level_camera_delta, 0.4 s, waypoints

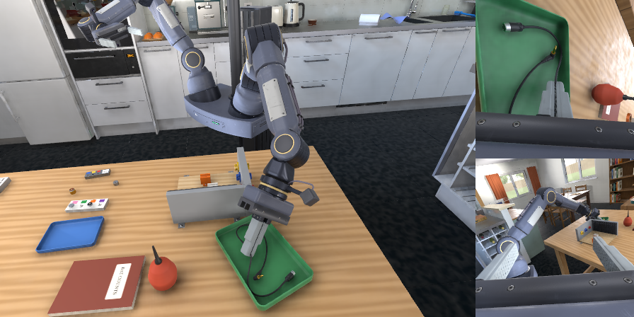R -399 154 994, 83 7 -56, -56 16 -81, 110. L 5 454 328, -43 68 -59, -70 -66 -26, 1. Camera 1343, -2 57 82, 100 4 0

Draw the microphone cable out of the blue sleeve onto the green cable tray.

R500500500 L500500500500500500499
